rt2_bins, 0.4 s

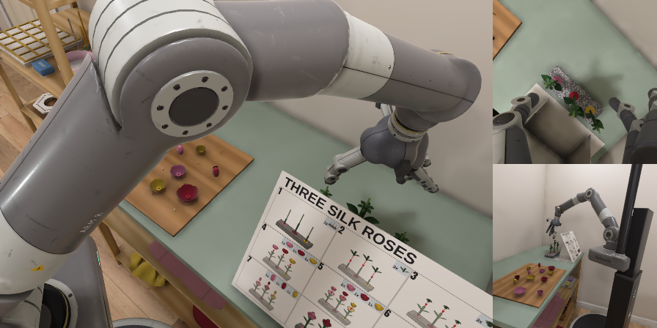R 715 34 217, 9 20 -98, 92 -40 0, 130, tips 0 -78 176, 30 124 157, 0 75 178, -30 124 158. Camera 268 -271 764, 31 60 -74, 91 -42 3

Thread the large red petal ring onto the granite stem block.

0 105 191 113 127 128 183 86 128 134 128 128 128 128 128 116 128 128 128 128
